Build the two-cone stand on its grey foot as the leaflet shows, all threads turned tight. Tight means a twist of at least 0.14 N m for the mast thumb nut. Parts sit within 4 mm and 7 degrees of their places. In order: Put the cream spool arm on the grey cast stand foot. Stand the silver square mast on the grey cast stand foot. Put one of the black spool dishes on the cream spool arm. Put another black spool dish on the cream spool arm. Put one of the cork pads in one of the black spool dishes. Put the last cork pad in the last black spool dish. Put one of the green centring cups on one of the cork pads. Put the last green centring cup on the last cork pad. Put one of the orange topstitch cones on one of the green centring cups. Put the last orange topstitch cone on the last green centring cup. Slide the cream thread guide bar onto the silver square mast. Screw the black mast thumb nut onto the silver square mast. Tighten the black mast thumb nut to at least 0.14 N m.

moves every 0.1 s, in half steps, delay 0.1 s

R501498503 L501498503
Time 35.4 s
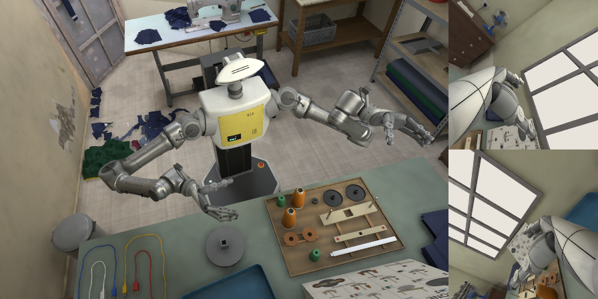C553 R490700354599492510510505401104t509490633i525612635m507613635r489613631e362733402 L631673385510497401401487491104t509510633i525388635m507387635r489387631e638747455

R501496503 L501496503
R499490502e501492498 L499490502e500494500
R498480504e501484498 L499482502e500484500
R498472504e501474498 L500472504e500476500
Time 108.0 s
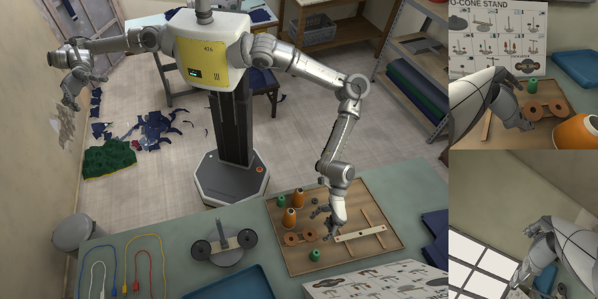C553 R385625410583493444444505417104t509490633i525612635m507613635r489613631e316659528 L571759349446582480462497592051t511495634i516403636m507453580r489457571e611685462

hold
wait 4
L498496503
hold
hold
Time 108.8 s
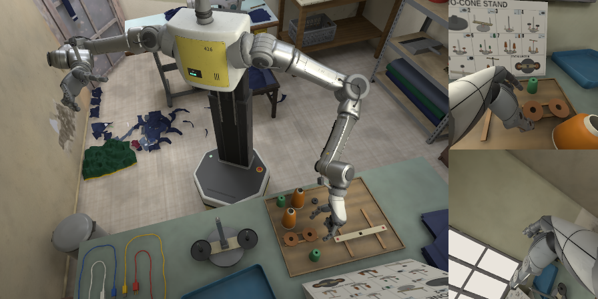C553 R385625410583493444444505417104t509490633i525612635m507613635r489613631e316659528 L571759349446582480461497592051t511495634i516403636m507453580r489457571e611685462

hold
L488520500t500498500i500503500
L477540496t501495497i500504498
L470548492t502492494
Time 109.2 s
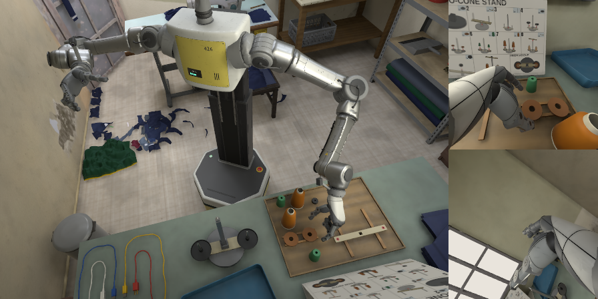C553 R385625410583493444444505417104t509490633i525612635m507613635r489613631e316659528 L569762349446582480461497592049t511494634i516405636m507453580r489457571e611687462

L473542492t501496497i500505495
L477536496t501497497
L483524497t500496500i500504500
L491512500t500499499i499500499
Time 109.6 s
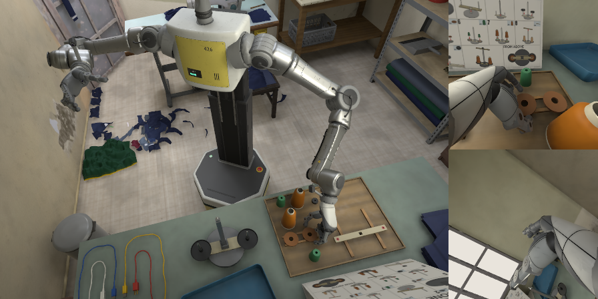C553 R384626410583493444444505417104t509490633i525612635m507613635r489613631e316659528 L564770347446582480462497592039t513487629i517411631m507453580r489457571e605697461

Lt500498500i500503499
Lt500493499i501508498m500500497r500500498
Lt500501499i500499499m499500500r500500501
L499498502t499499500i500501500r500500501
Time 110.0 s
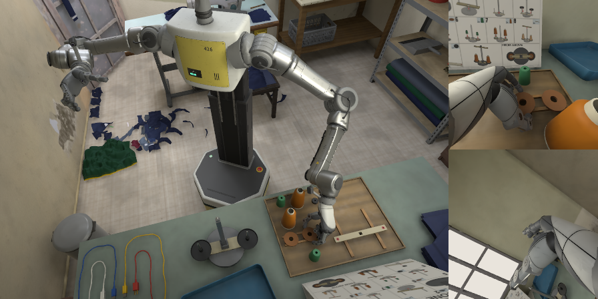C553 R385625410583493444444505417104t509490633i525612635m507613635r489613631e316659528 L563772347446582480461497592034t513484629i517415630m507453578r489457570e604699460

Lt500495500i501505500m500500499r500499498
Lt500490499i501510498m501500496r500500497
Lt500492498i501508498r500500497
Lt500493498i500507498m500500497r500500497
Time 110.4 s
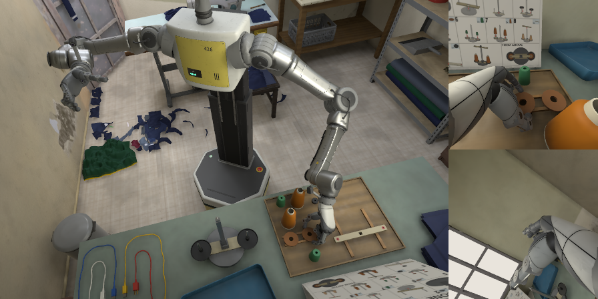C553 R384625410583492444444505417104t509490633i525612635m507613635r489613631e316659528 L563772347446582480461497592033t513484629i517416630m507453577r489456569e604699460

Lt500493499i500506499m500500497r500500497
Lt500494499m500500497r500500497
L501496503t500493499m500500497r500499497
L501482503t500493499m500500497r500499497
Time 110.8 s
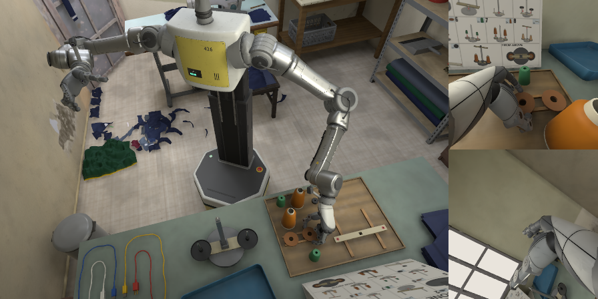C553 R384625410583492444444505417104t509490633i525612635m507613635r489613631e316659528 L563772347446582480461497592033t513484628i516416629m507453573r489456565e604699460

L501462503t500493499m500500497r500499497
L499438502t500493498i501506498m500499497r500499497
L499418502t500493499e532436492
L496400503t500494499m500499498r500499499
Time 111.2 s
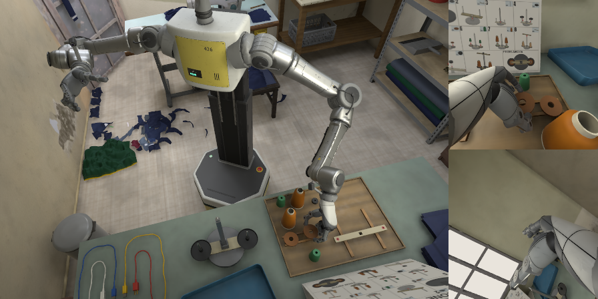C553 R385625410583492444444505417104t509490633i525612635m507613635r489613631e316659528 L563763347446582480461497592033t514483627i517415629m507452569r489455561e606695461

L487392502500498500500
L462400506500494500500t500493499
L436416512500490500500
L411446517502486501500e483532489
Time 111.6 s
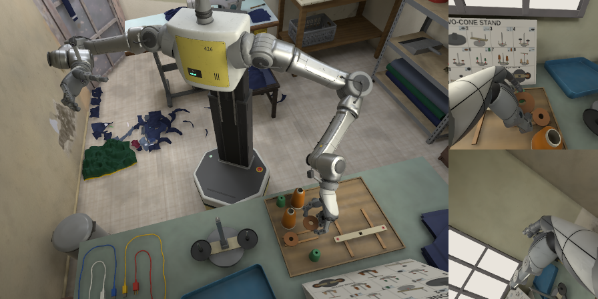C553 R385625410583492444444505417104t509490633i525612635m507613635r489613631e316659528 L558742348447582478458497591034t514484627i517416628m507452568r489454561e612682460

L395472517499482502500t500493499e466564479
L386490516499482502500e450586470
L386496517500482500500e438592463
L386500516500482500500e427590455
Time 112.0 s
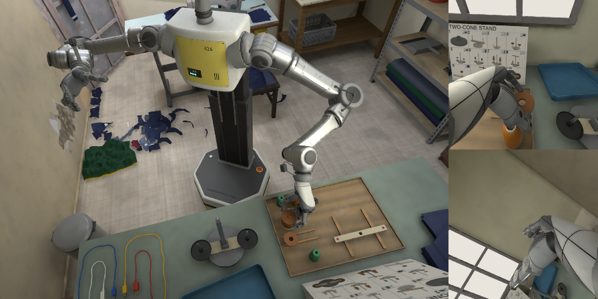C553 R384626410583492444444505417104t509490633i525612635m507613635r489613631e316659528 L540737350450582472448497586034t514484627i517415628m507452567r489454561e606693457

L385500518500480500500e417588452
L386500519500480500500e407584448
L385500518500480500500e397578447
L385502518502482501500e388572447
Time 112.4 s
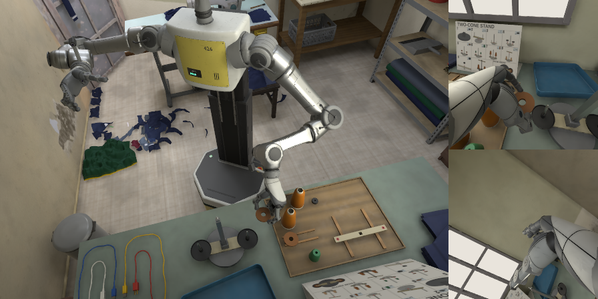C553 R384626410583492444444505417104t509490633i525612635m507613635r489613631e316659528 L514737354455582464435498576034t514484627i517415628m507452567r489454561e590711448

L385502518502482501500e380564449
L387502517500482500500e373556452
L387502515500480500500e369546457
L387502510500480500500e364536456
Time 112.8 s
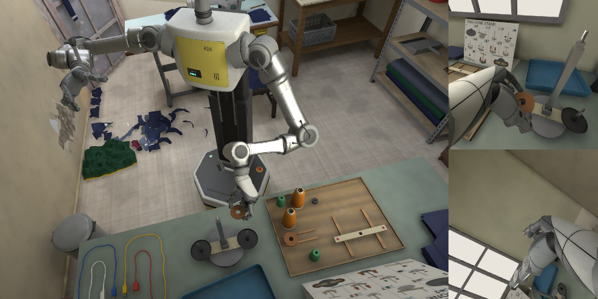C553 R384626410583492444444505417104t509490633i525612635m507613635r489613631e316659528 L490737357460582458425497566034t514484627i517415628m507452567r489454561e566725438

L386500503500480500500e362524460
L390502487500480500500e363510458
L397500468502480501500e369494457
L421500440502482501500e392480451
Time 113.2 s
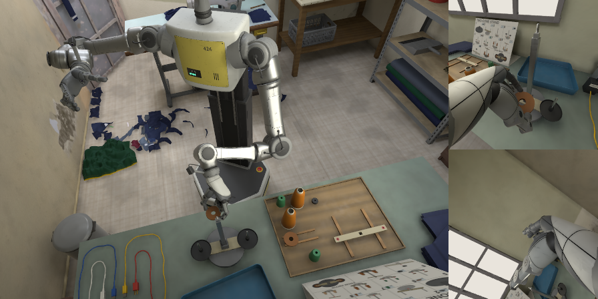C553 R384626410583492444444505417104t509490633i525612635m507613635r489613631e316659528 L467738356467582452416498554034t514484627i517415628m507452567r489454561e538730430

L446500415500486500500e419468448
L471508404500490500500e443464450
L484514409499494502500e460466457
L495524435499496502500
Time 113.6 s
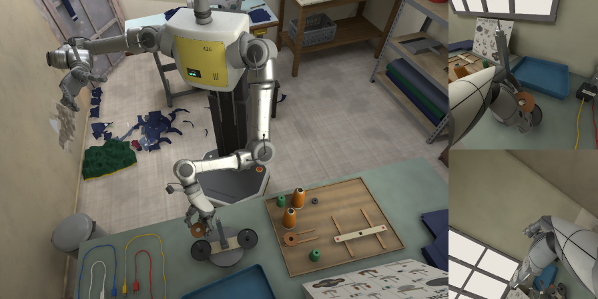C553 R384626410583492444444505417104t509490633i525612635m507613635r489613631e316659528 L456739338472582450411498546034t514484627i517415628m507452567r489454561e519725420

L502530464
L505522487
L506510497
hold
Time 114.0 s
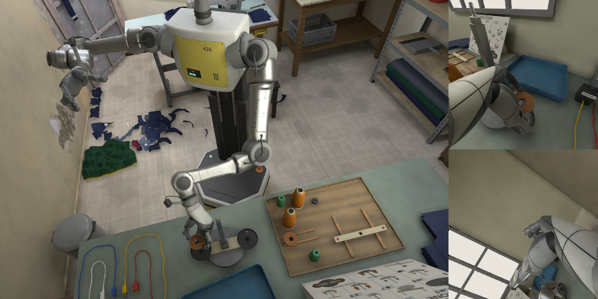C553 R384626410583492444444505417104t509490633i525612635m507613635r489613631e316659529 L455744331473582450410497545034t514484627i517415628m507452567r489454561e516722417

hold
hold
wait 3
L504500500
L506500501
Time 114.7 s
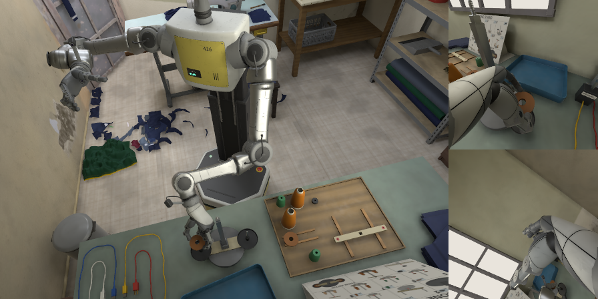C553 R384626410583492444444505417104t509490633i525612635m507613635r489613631e316659529 L455744331472582449411497545034t514484627i517415628m507452567r489454561e516722417

hold
hold
hold
L501506503503500499500
L501516503504500500500
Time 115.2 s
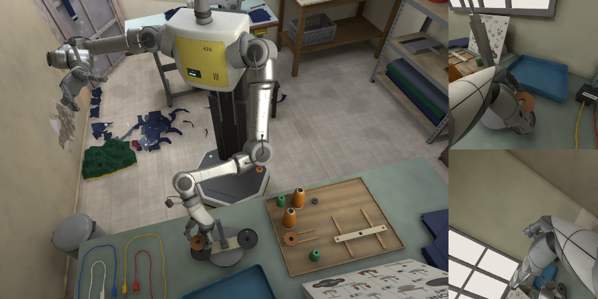C553 R384626410583492444444505417104t509490633i525612635m507613635r489613631e316659529 L456745331472582450411497545034t514484627i517415628m507452567r489454561e516722417

L501522503
L503524502
L502534501500500500500
L502544501e498502503
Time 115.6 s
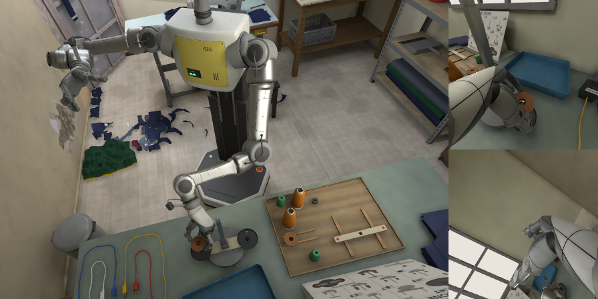C553 R384626410583492444444505417104t509490633i525612635m507613635r489613631e316659529 L455750331472583451411496545034t514484627i517415628m507452567r489454561e516723418

L502546501
L504540500
L503526502
hold
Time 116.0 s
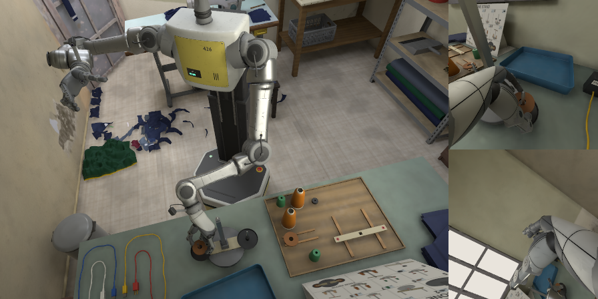C553 R384626410583492444444505417104t509490633i525612635m507613635r489613631e316659529 L455759331473583451410497544034t514484627i517415628m507452567r489454561e516724420

hold
hold
hold
L500506500502500501500
L500512500503500499500
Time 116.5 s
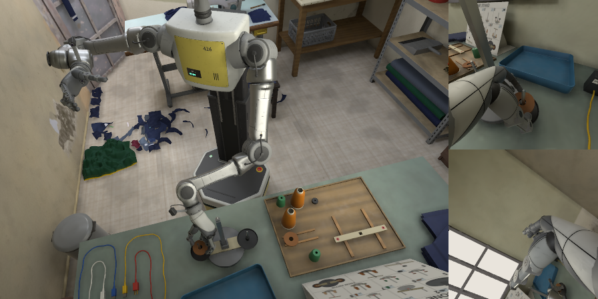C553 R384626410583492444444505417104t509490633i525612635m507613635r489613631e316659529 L455760331473583451411496544034t514484627i517415628m507452567r489454561e516725420

L499514502
L501512503
L502514501
L502514501
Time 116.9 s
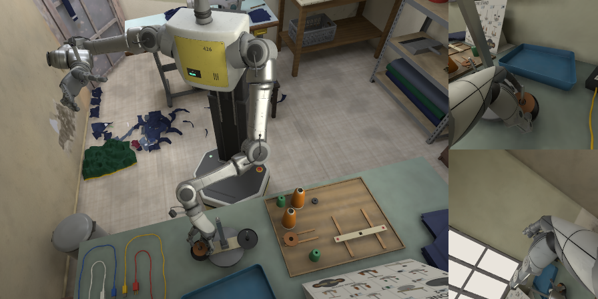C553 R384626410583492444444505417104t509490633i525612635m507613635r489613631e316659529 L455763331473584452410496544034t514483627i517415628m507452567r489454561e514725421

L503514502
L503514502
hold
hold
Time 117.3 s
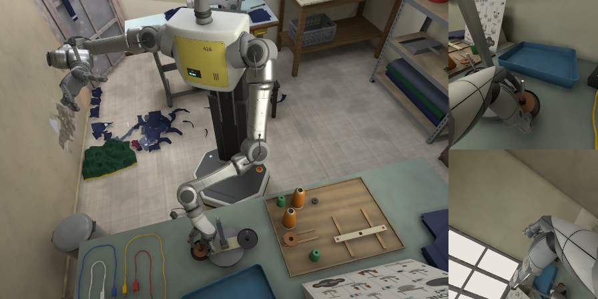C553 R384626410583492444444505417104t509490633i525612635m507613635r489613631e316659529 L455766331473584452410497544033t514483627i517415628m507452567r489454561e514725421

hold
L501500498
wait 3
L503498499
Le479510518
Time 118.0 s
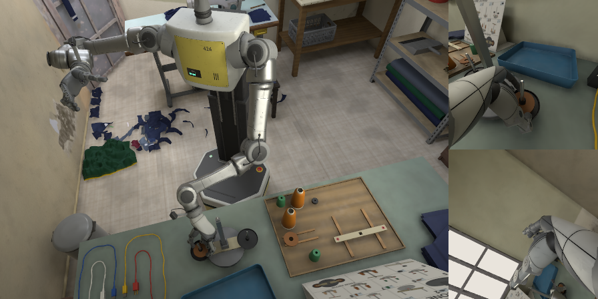C553 R384626410583492444444505417104t509490633i525612635m507613635r489613631e316659529 L455766331473584452410497544033t514483627i517415628m507452567r489454561e514725421

Le464520535
L501500503e457520540
L501500503500500500500t500497499i500503499e467512527
Lt500499500i500500501e484500507
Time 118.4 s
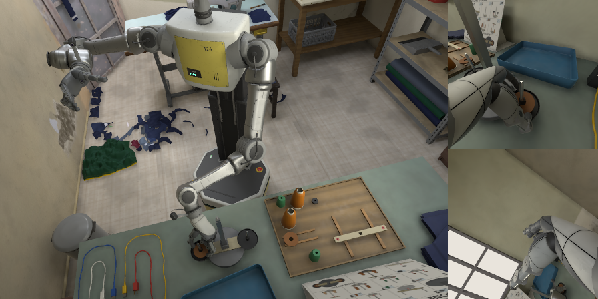C553 R384626410583492444444505417104t509490633i525612635m507613635r489613631e316659529 L455766330473584453411496545034t514483627i517415628m507452567r489454561e509728427

L502498501500500500500t500501501i500500501
Li500499501
Lt500501502i500499502
L502500501i500498502
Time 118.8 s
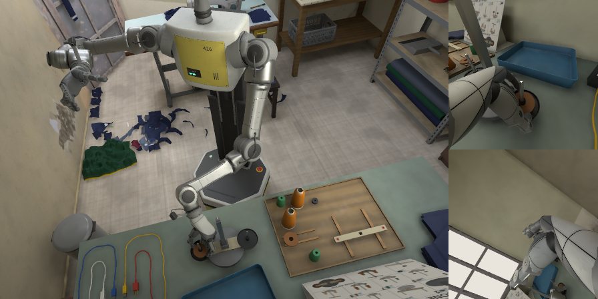C553 R384626410583492444444505417104t509490633i525612635m507613635r489613631e316659528 L455766331473584453411496545034t514484628i517415629m507452567r489454561e507728428

Lt499505504i500495505
Li500494505
L502502501502500501500t499506503i500493504
Lt499506501i500492502
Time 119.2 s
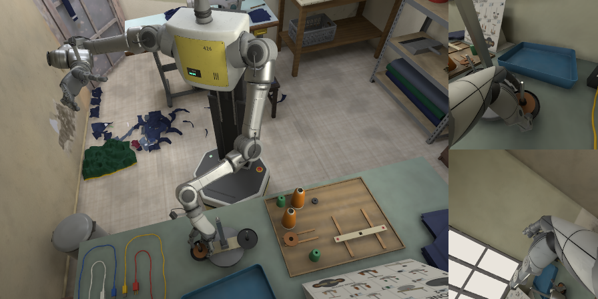C553 R384625411583492444444505417104t509490633i525612635m507613635r489613631e316659528 L455765331473584453411497545034t513484631i517415633m507452567r489454561e507728428

Lt499506499i499492500
Lt499507499i499491500
L504498505t499508499i499491499
L511480513499500502500i499490499
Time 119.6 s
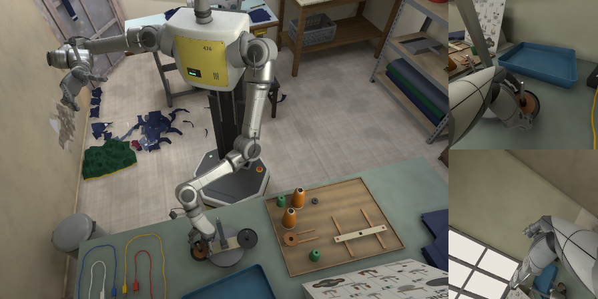C553 R384626411583492444444505417104t509490633i525612635m507613635r489613631e316659528 L455765331473584453411496545035t513484631i518414634m507452567r489454561e507728428

L520458530499502502500t499508500
L529440551499506502500t500503500i499496499
L538442571499516502500t500499501i499503499m500501506r500502505
L547460588500526500500i500504499r500501506
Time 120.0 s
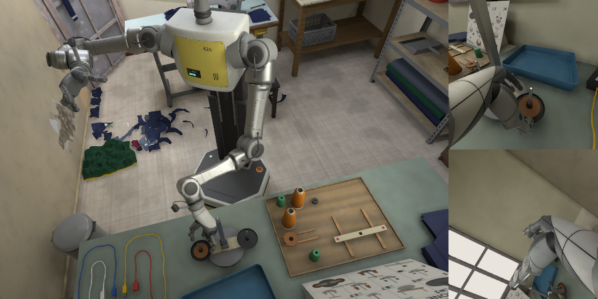C553 R384626410583492444444505417104t509490633i525612635m507613635r489613631e316659528 L458758337471584453411496546048t512492631i517404633m507452567r489454561e512731432

L551474597500532500500m500499508r500501506
L552480600498534499500t500499500i500501500m500500506r500501505e599526569
L556480593500536500500m500501505r500501504e607514562
L565478580500538500500m500501503r500501503e617502553
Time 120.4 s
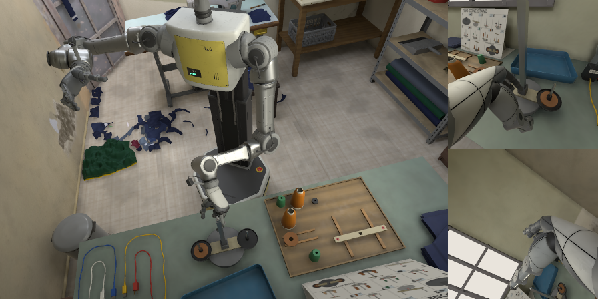C553 R384625410583492444444505417104t509490633i525612635m507613635r489613631e316659529 L467751356462583459423496563044t512490632i516408632m507452576r489456568e530738446

L573476559500538500500m500500502r500500502e625486542
L580476538499540502500
L585476515501542503500
L589476497502542501500
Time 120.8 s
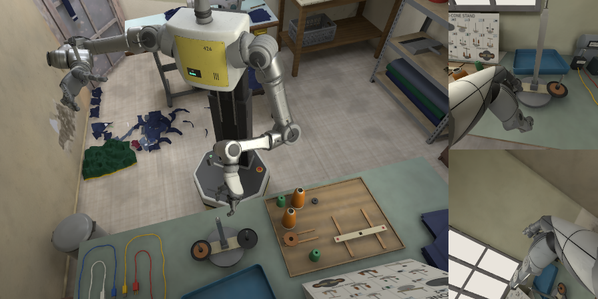C553 R384625410583492444444505417104t509490633i525612635m507613635r489613631e316659528 L481747369453583470443497582043t512490632i516409633m507453580r489456571e555736455

L593476481500540500500e635420495
L595476468499540502500e635402488
L599474459499540502500e627386481
L600472452499540502500e614374476
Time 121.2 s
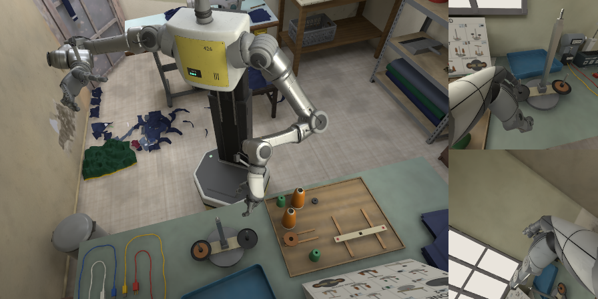C553 R384626410583492444444505417104t509490633i525612635m507613635r489613631e316659528 L498742366446583485469496595043t512490632i516409633m507453580r489456571e583721456

L599472450499540502500e600360469
L597474449499540502500e586344461
L594474450499536502500e566336452
L585474454499532502500e542340445
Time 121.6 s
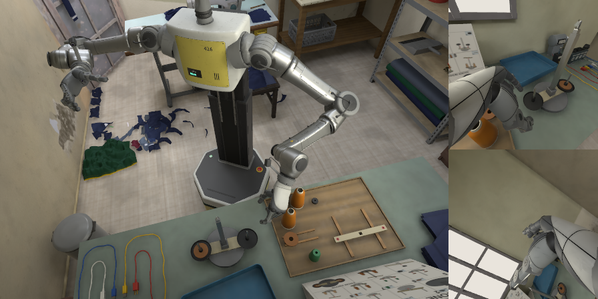C553 R384625410583492444444505417104t509490633i525612635m507613635r489613631e316659528 L518738357444583502497496600043t512490632i516409633m507453580r489456571e604693450

L582476456500530500500e520352443
L582478456500528500500e503404454
L579482457498526499500e491472467
L571494462500528500500
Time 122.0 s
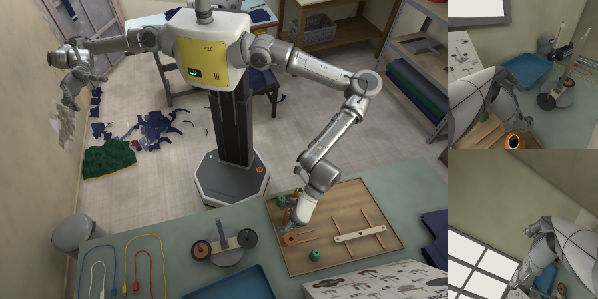C553 R384626410583492444444505417104t509490633i525612635m507613635r489613631e316659528 L535734348445582514520496598043t512490632i516409633m507453580r489456571e609665439

L571522464500530500500
L563556469500528500500
L538588480500520500500
L516602493
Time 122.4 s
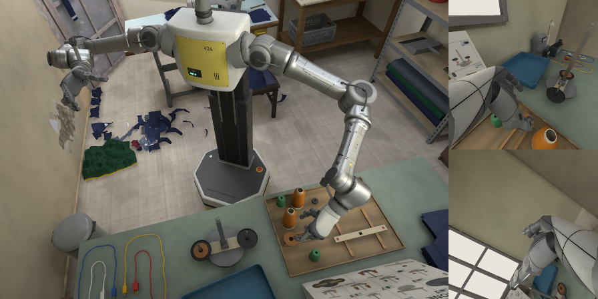C553 R385625410583493444444505417104t509490633i525612635m507613635r489613631e316659529 L550738341448582524539497592043t512490632i516409633m507453580r489456571e604675434

L503594502
L500570504
L499536502
L501512503
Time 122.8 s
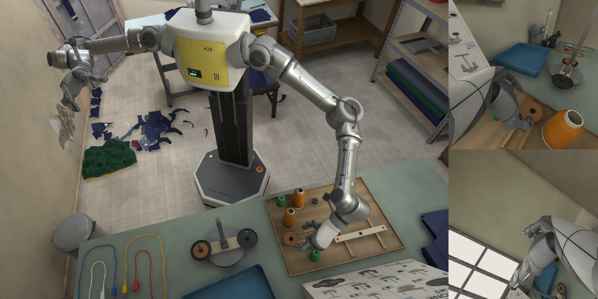C553 R385625410583493444444505417104t509490633i525612635m507613635r489613631e316659529 L552757340449581527543497590043t512490632i516409633m507453580r489456571e596688431

L501500503
hold
hold
L499498502
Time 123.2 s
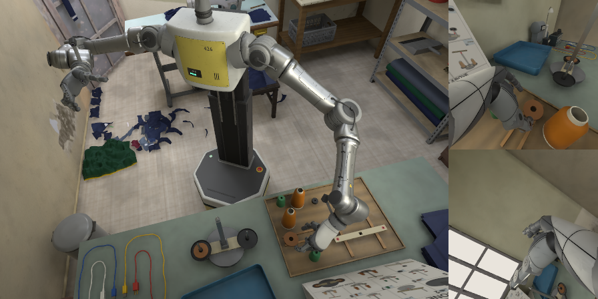C553 R385625410583493444444505417104t509490633i525612635m507613635r489613631e316659529 L552759339449582527542497591043t512490632i516409633m507453580r489456571e596689431

hold
L496498503
hold
hold
L486518508i500500499
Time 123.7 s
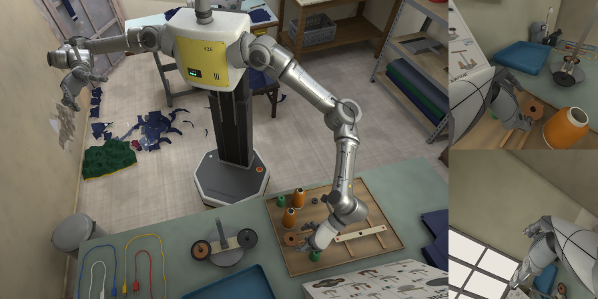C553 R385625410583493444444505417104t509490633i525612635m507613635r489613631e316659529 L551759339449582527542497591043t512490632i516409633m507453580r489456571e596689431

L476538514t501497496i500503496
L471548518t500497500i500503500e487524499
L473542515t500500499i500501499
L479534513t500499499
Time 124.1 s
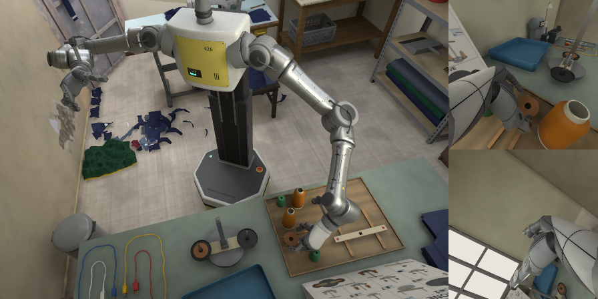C553 R385626410583493444444505417104t509490633i525612635m507613635r489613631e316659529 L547767342449582527542497591039t513487630i516411631m507453580r489456571e594693431

L485524510t500496499i500504499m500500499r500500499
L492512507t500500499i500500499m500500501r500501500
Lt500499500i500501500m500500501r500501500
L499498502t500496500i501504500m500500499r500500499
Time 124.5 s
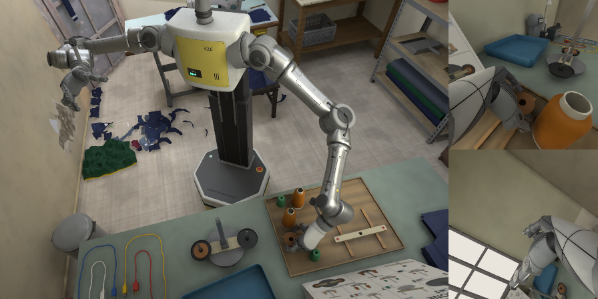C553 R385625410583493444444505417104t509490633i525612635m507613635r489613631e316659529 L544771343449582527542497591037t513486629i516413630m507453580r489457571e592696432

Lt500501499i500500499m499500500r500499500
Lt499500500i500501500
Lt500496499i500504499m500500498r500500498
Lt500492499i500507499m501500496r500500497
Lt500493499r500500497
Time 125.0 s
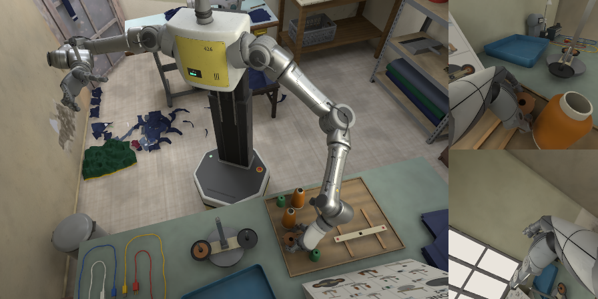C553 R384625410583493444444505417104t509490633i525612635m507613635r489613631e316659529 L544771343449582527542497591035t513485629i516414630m506453580r489456570e592696432

Lt500495499i501507499m500500497r500500497
Lt500495499m500500497r500500497
Lt500495499m500500497r500500497
L501496503t500494499i501506498m500500497r500499497
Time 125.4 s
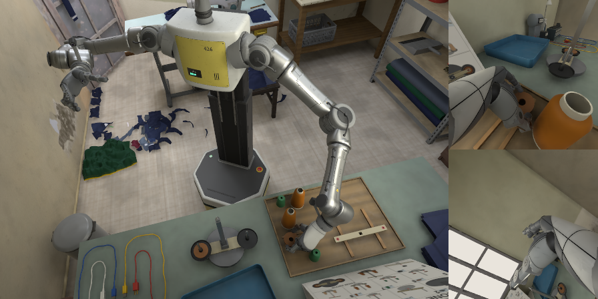C553 R384625410583492444444505417104t509490633i525612635m507613635r489613631e316659529 L544771343449582526542497591033t514483628i516415629m507453575r489456566e592696432

L501482503t500494499m500500497r500499497
L499462502t500494499m500500497r500499497
L499436502t500493499m500500497
L498416503t500493499i500506499m500499497r500499498
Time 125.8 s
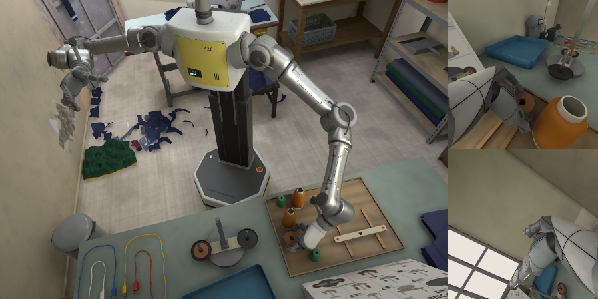C553 R385625410583492444444505417104t509490633i525612635m507613635r489613631e316659529 L544768343449582526542497591033t514484628i517416628m507453571r489455562e594694432

L498400503t500493498
L492392502501496503500t500493498i500506498m500499499r500498499e535430503
L474398502502486501500t500493499
L456414501500474500500t500494499
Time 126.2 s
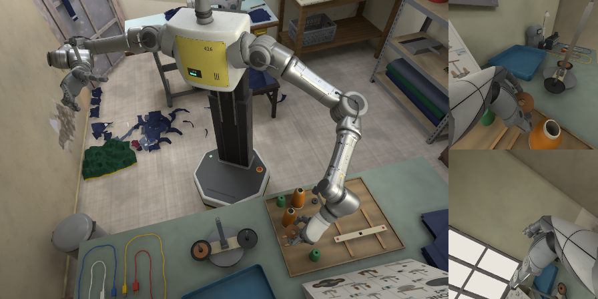C553 R385625410583492444444505417104t509490633i525612635m507613635r489613631e316659529 L543749343449582526541497591033t514483627i516415628m507452568r489454560e602681434

L442448505500466500500t500494499
L434478507499462502500t500493499i501507499e507482504
L427494508499462502500t500493499e495542513
L425500507498462503500t500493499
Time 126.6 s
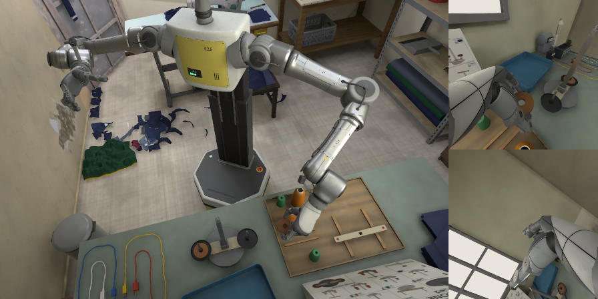C553 R384625410583492444444505417104t509490633i525612635m507613635r489613631e316659528 L533737343446583515520496598034t514484627i516416627m507452568r489453560e606669435

L429502504498460503500t500493499
L430504502499458502500t500493499
L430504502500458500500t500493499
L430504502500460500500t500493499i501507498
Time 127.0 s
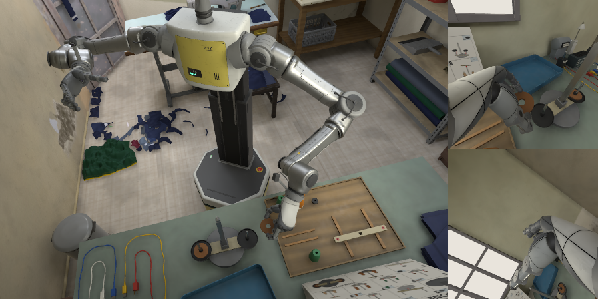C553 R385625410583493444444505417104t509490633i525612635m507613635r489613631e316659528 L518737343443582499493496600034t514484626i516416627m507452568r489453560e600691439

L435510503498460499500t500493499
L439518503498464499500t500493499
L455530503500474500500t500493499
L474536502500484500500t500493499
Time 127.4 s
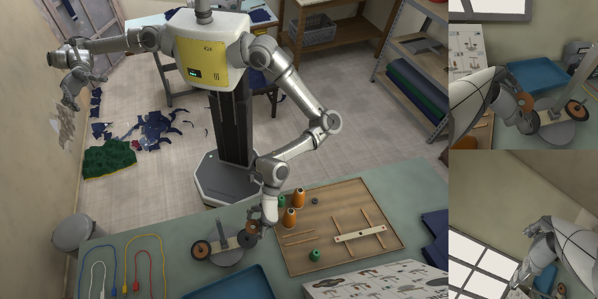C553 R384626410583492444444505417104t509490633i525612635m507613635r489613631e316659528 L504739343445582483466497594034t514484626i517416627m507452568r489453560e584712440

L490528501t500492499
Lt499492499
Lt499492499
Lt499493499
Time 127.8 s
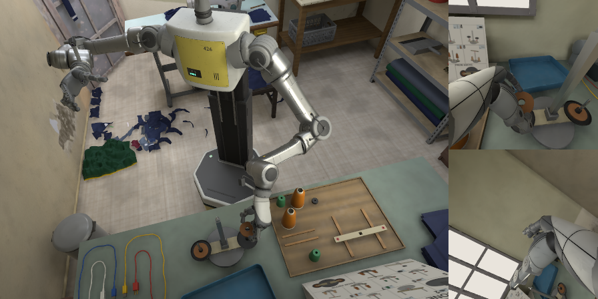C553 R384626410583492444444505417104t509490633i525612635m507613635r489613631e316659529 L501744342446582479460497591034t514484626i517416626m507452568r489453560e578718441

Lt499493499
Lt499493499
Lt499492499
Lt499492499
L502498501t499493499
L503498502t499493499
Lt499493499
Lt499493499
Lt499493499
